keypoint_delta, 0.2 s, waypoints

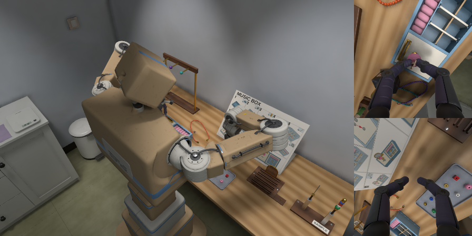R 263 958 778, 19 95 26, -26 31 -92, 18, tips 0 -17 146, 0 17 146. L -114 969 1049, 14 99 2, -28 6 -96, 4, tips 0 12 145, 0 -8 146. Base. Camera 1069, -3 69 73, 100 4 0

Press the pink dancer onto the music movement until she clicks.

R500500500501499505499501496t500499500i500501500 L500513501501500501498501493t500480490i500530483 B500500500
